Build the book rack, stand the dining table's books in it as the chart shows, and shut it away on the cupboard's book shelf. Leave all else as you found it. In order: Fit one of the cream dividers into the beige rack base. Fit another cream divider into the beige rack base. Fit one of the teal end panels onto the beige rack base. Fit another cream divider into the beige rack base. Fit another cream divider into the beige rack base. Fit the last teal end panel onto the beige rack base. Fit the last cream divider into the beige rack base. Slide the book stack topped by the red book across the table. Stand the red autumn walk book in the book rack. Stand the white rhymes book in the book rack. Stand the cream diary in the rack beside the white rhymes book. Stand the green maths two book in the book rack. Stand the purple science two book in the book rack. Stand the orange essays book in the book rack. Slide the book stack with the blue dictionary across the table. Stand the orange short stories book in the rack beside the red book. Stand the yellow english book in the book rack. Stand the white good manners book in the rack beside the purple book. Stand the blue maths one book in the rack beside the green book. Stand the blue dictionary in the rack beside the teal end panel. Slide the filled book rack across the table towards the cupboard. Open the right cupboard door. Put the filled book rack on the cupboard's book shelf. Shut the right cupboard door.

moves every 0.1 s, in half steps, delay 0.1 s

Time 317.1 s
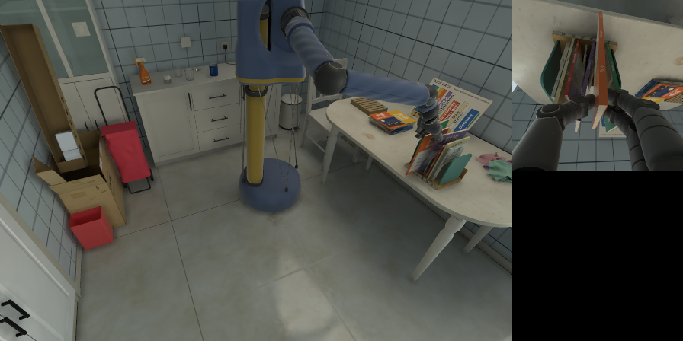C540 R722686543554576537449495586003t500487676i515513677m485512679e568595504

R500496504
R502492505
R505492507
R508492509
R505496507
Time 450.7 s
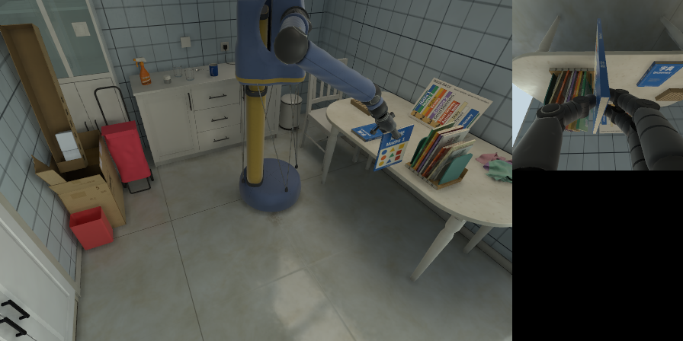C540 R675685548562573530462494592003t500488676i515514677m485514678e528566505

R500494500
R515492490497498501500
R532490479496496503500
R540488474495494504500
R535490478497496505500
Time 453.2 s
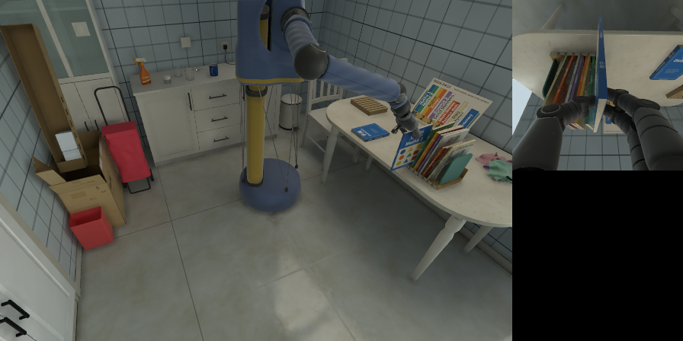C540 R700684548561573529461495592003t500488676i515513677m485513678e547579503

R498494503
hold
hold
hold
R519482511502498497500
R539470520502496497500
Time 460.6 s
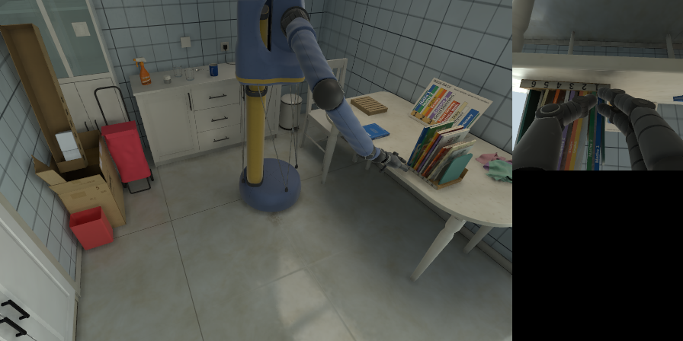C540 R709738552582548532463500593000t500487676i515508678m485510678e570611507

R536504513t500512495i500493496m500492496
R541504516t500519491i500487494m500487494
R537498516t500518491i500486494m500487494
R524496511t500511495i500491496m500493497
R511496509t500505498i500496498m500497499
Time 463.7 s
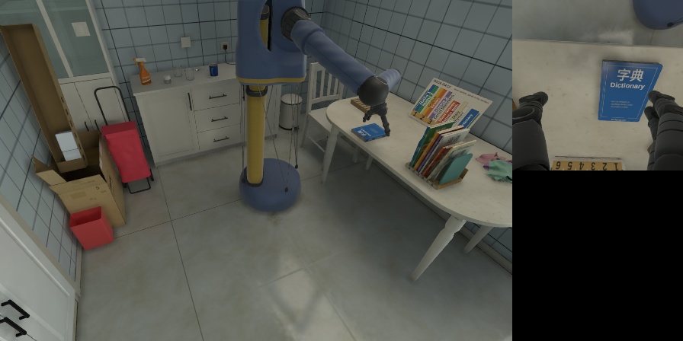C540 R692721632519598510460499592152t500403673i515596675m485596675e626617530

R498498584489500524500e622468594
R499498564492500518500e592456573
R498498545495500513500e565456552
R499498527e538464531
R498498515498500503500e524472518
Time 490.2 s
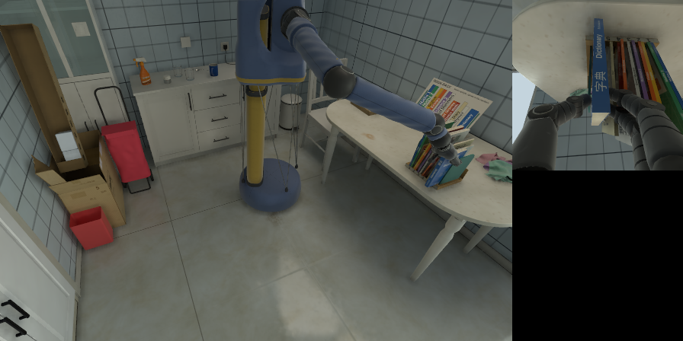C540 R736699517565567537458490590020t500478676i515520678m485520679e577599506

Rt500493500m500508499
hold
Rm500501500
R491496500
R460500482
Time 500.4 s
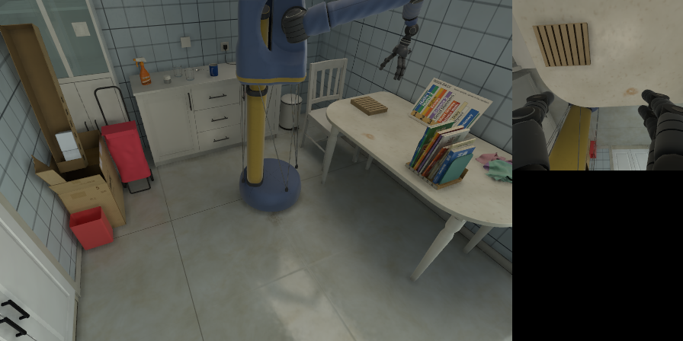C540 R724663707479598496527502404151t500413677i515586678m485585678e683535627

hold
R496498500
hold
R497498501
hold
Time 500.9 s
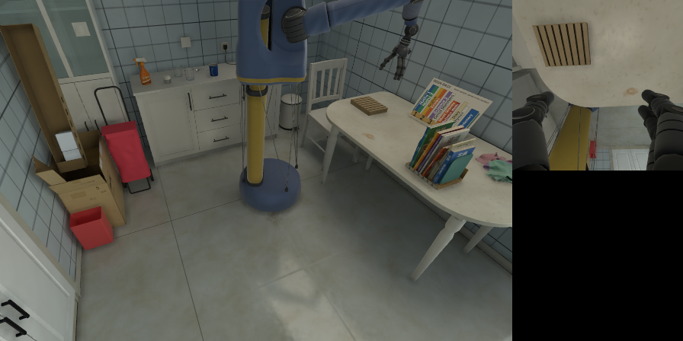C540 R724663707479598496527502404151t500413677i515586678m485585678e683535627

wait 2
B501498500
B502494501
B503489502
B504485503
B506480503
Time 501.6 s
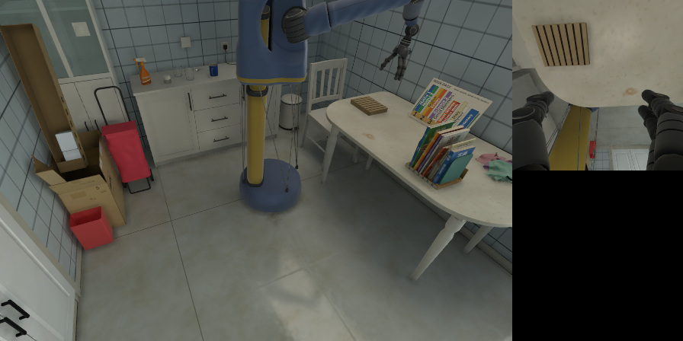C540 R724663705479598495527501404151t500413677i515586678m485585678e683535625

B507476504
B508472504
B510468505
B511464506
B512460507
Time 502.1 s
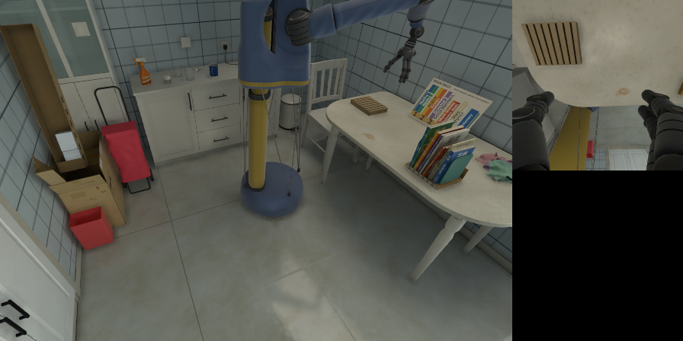C540 R728663694479598495529502404151t500413677i515586678m485585678e688535614

B513456507
B514453507
B515450508
B516448508
B517445509
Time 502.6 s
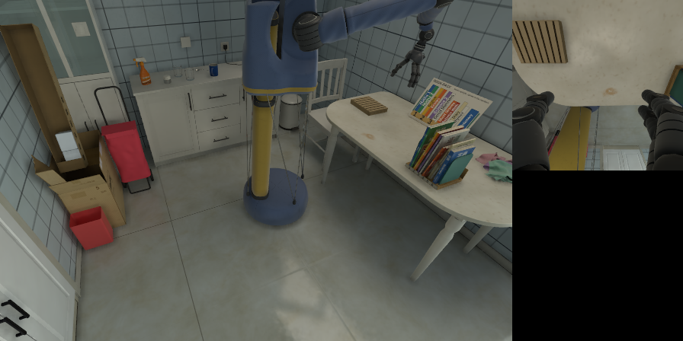C540 R734663676479598495531502405151t500413677i515586678m485585678e697535594

B517443509
B518441510
B518439509
B519437510
B519437510
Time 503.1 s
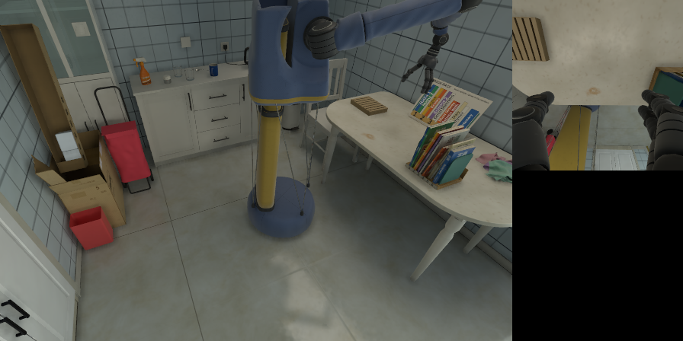C540 R742663655479598494534502406151t500413677i515586678m485585678e708535569

B520436510
B519436510
B520436511
B519436510
B519437510
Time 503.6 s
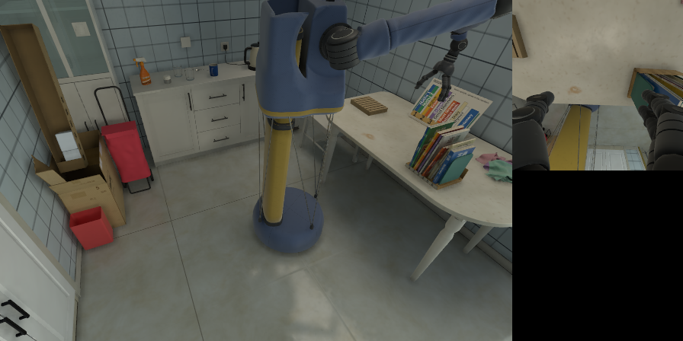C540 R754663627479598493538502407151t500413677i515586678m485585678e723535542

B519438510
B519439510
B518441509
B517443509
B517445509
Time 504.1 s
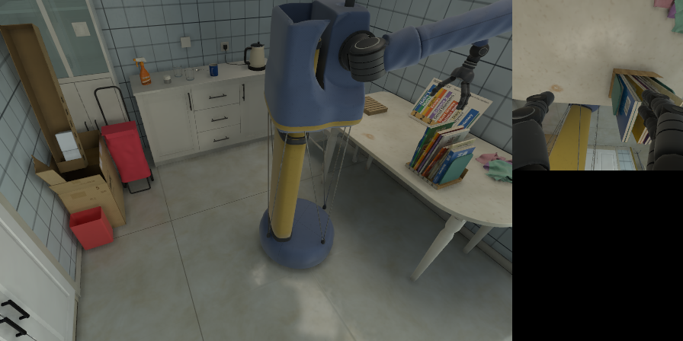C540 R766663602480598493541502409151t500413677i515586678m485585678e737535517

B516447509
B515450508
B514453507
B513457507
B512460506
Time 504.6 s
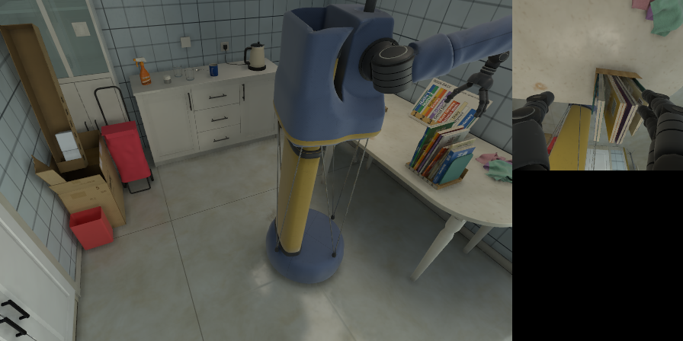C540 R777663581480598492544502410151t500413677i515586678m485585678e750535496

B511464506
B510468505
B508472505
B507476504
B506480503
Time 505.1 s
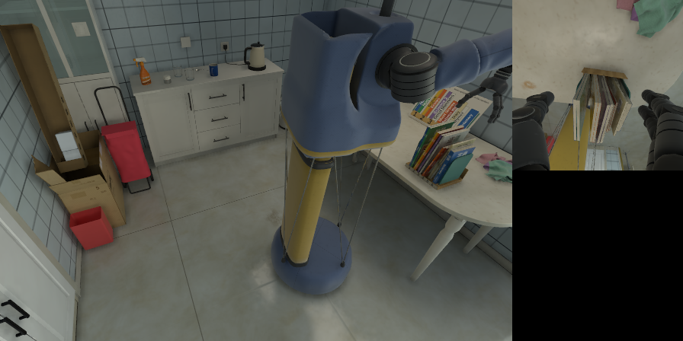C540 R783663569480598492546502411151t500413677i515586678m485585678e759535482

B505484502
B503489502
B502494501
hold
hold
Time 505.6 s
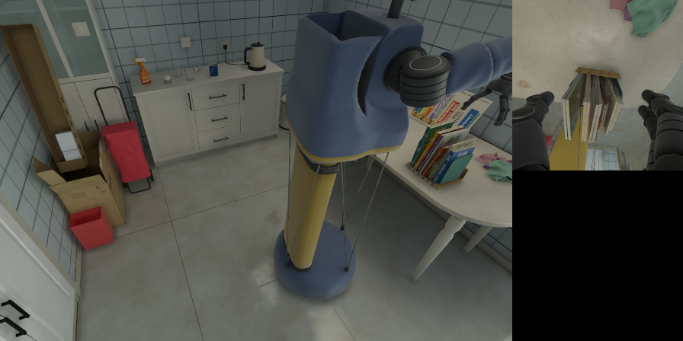C540 R787663562480598491546502411151t500413677i515586678m485585678e763535476

hold
hold
hold
R497542498
R496586500
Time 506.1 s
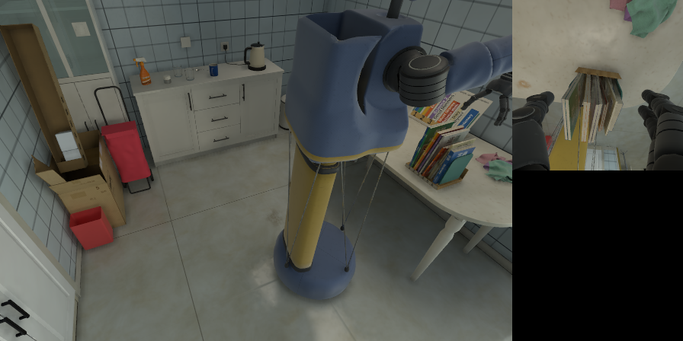C540 R787663563480598491546502411151t500413677i515586678m485585678e763535476

R494612499
R496608500
R494608499
R492606498501502498500
R492606498
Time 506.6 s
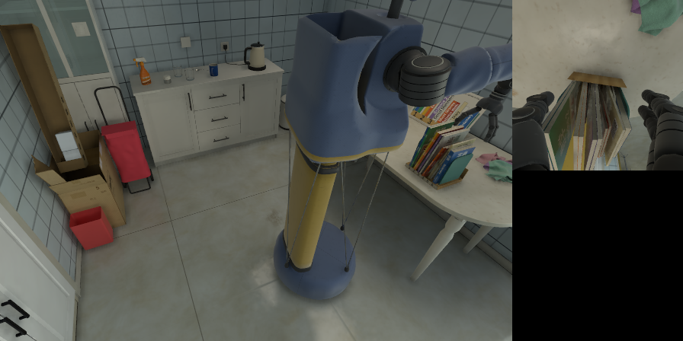C540 R787689562480597491546502411151t500413677i515586678m485585678e768553478

R495606497
R494606499
R492604498
R490592497
R487576495
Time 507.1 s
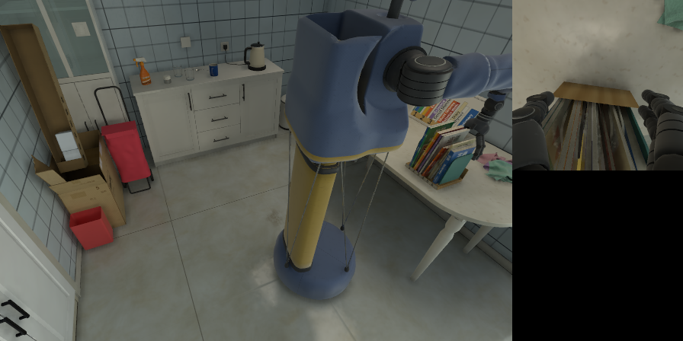C540 R785718561480597491546502411151t500413677i515586678m485585678e770572482

R484566496e501546510
R478560494
R471538490
R464514487
R454500483
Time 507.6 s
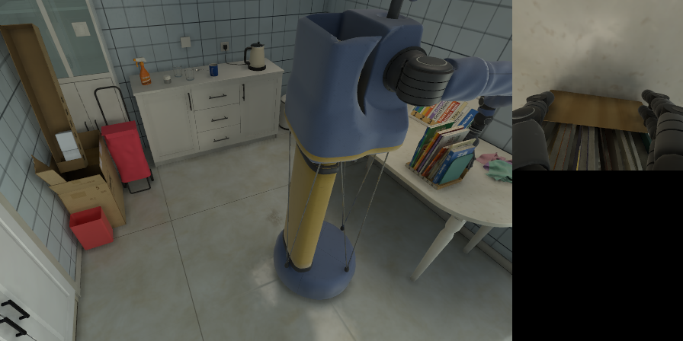C540 R781735559480598492546502411151t500413677i515586678m485585678e771583483

R443498479
R429498476
R427498475
R429498476
R431498475498498503500
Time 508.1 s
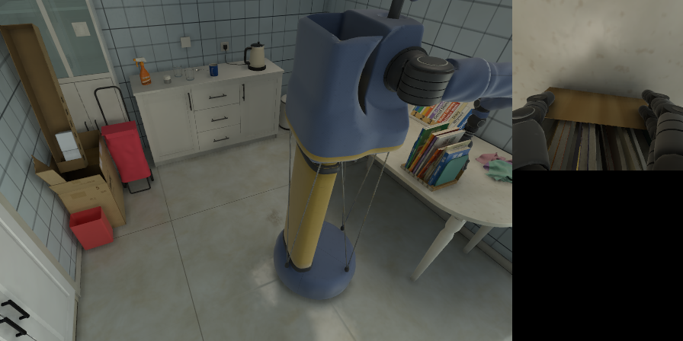C540 R769735554481598492545502411150t500413677i515586678m485586678e771583475

R431500475
R431500475498496503500t500500499
R431498475m500499500
R430498474
R433498476e501506487
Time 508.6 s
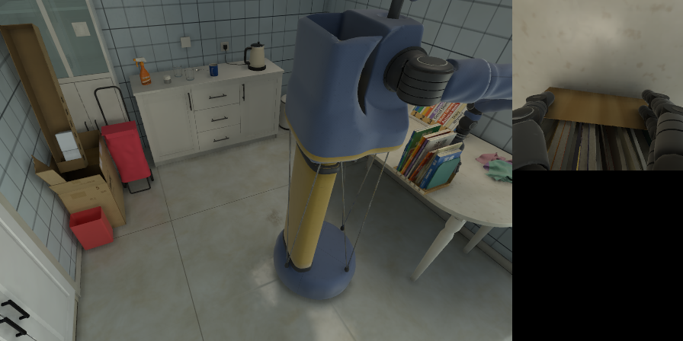C540 R755735548481598492546502411150t500413676i515586678m485586678e772583469

R438498476e500502488
R449498480t500499500
R458500485m500498501
R471500490
R479502493
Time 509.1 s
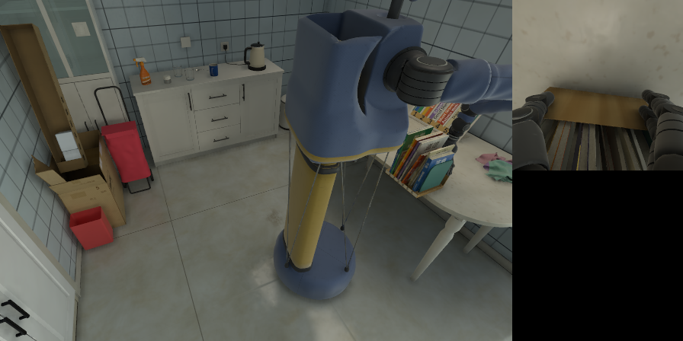C540 R744735544481598492547502412151t500413676i515586678m485586678e772583466

R484502496t500500501m500497501
hold
hold
R506470506
R523434513m500497501
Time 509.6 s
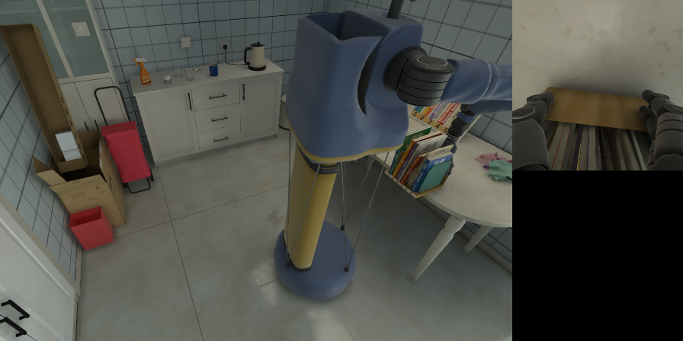C540 R743734543480598492547502412151t500413677i515586678m485586678e772583466

R526406515
R516398509m500501500
R505398503
R503398504e492426486
R501398503
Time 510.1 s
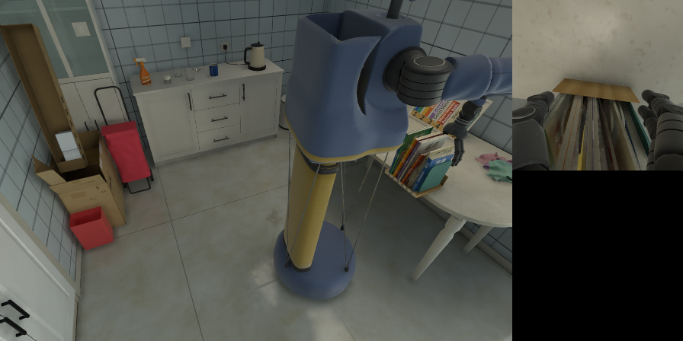C540 R747710545480598492547502412150t500413677i515586678m485585678e771568462

R498396503
R498398503
R499398502
R501398503e482432483
R501398503e480432482
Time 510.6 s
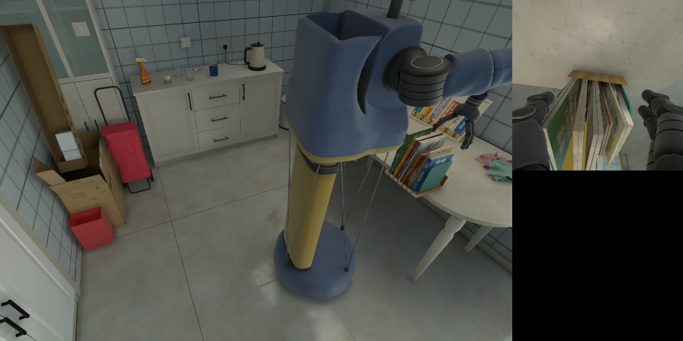C540 R747684545480598492547502412150t500413677i515586678m485585678e768549457

R498412503e482444487
R498428503
R499448502
R499462502
R497480501
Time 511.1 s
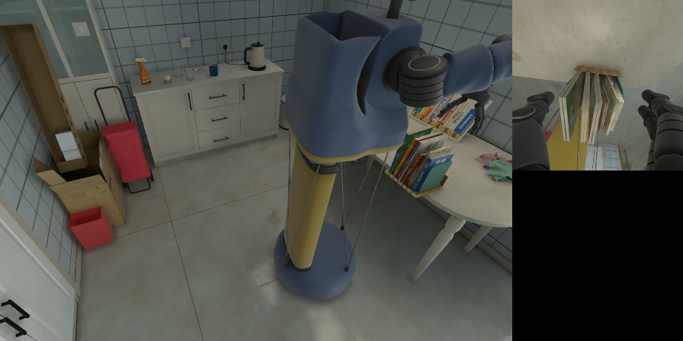C540 R748665546480598491547502412150t500413677i515586678m485585678e763534454

R498488503
hold
hold
R497498501
hold
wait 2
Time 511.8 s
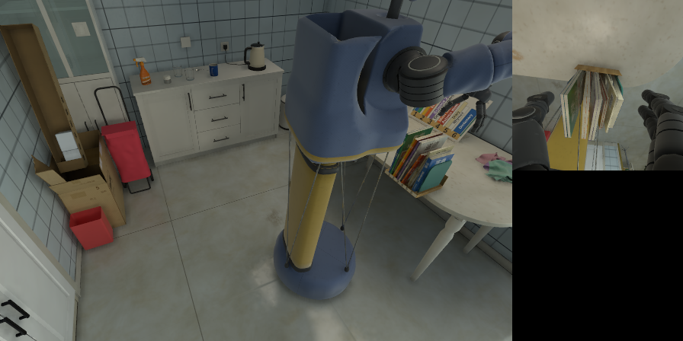C540 R748663546480598491547502412150t500413677i515586678m485585678e762533454

B500499499
B500498496
B501497492
B502496488
B502494483
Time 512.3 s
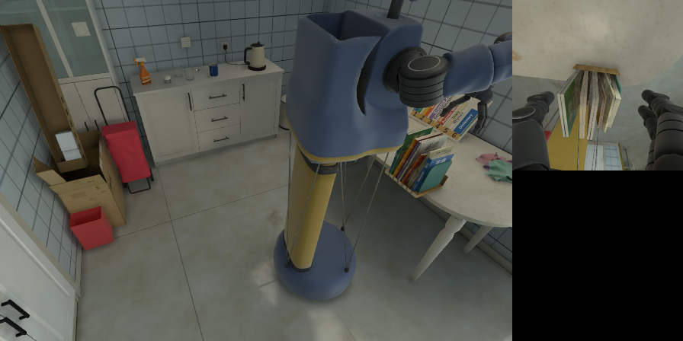C540 R749663543480598491546501411150t500413677i515586678m485585678e762533451

B502492478
B502490474
B503489470
B504487466
B504486462
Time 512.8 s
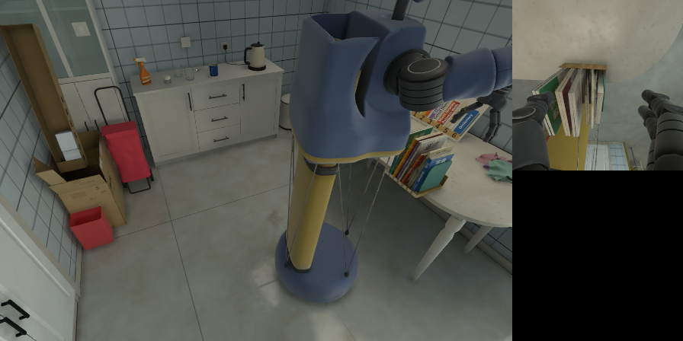C540 R752663527479598493538502408150t500413677i515586678m485585678e758533434

B504484458
B504483454
B505482450
B505480446
B505478442
